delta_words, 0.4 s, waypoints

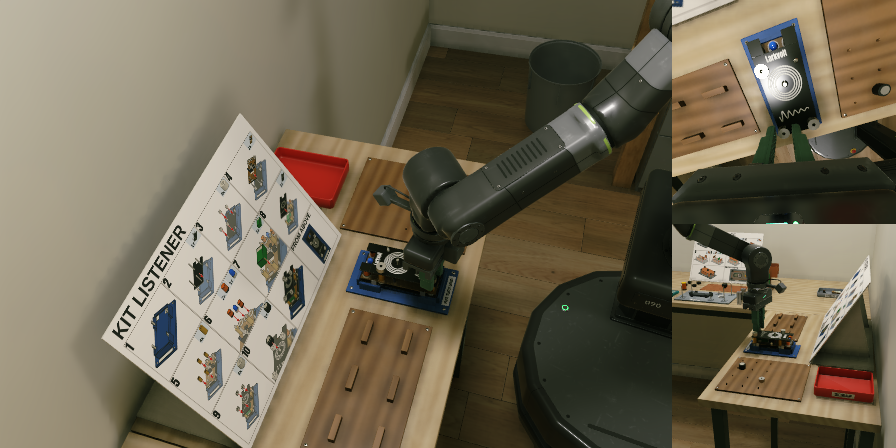R 83 930 633, 0 100 0, 52 0 86, 22. Camera 995, -6 78 63, 100 8 0

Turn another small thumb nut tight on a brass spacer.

R right 0 ccw 37 close 22
